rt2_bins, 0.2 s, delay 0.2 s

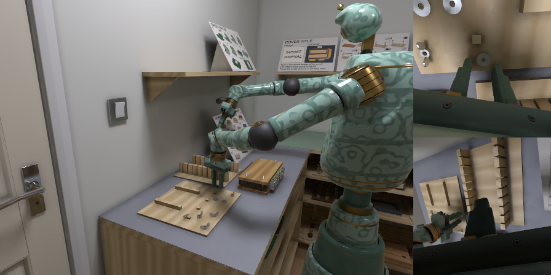R 660 -28 230, 23 50 -84, 14 -87 -48, 0. L 523 235 34, 1 -1 -100, 97 -22 1, 30. Base. Camera 42 1115 507, 50 -83 -25, -85 -52 0

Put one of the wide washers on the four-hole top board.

0 128 128 128 128 128 128 255 129 129 125 128 128 128 185 128 128 128
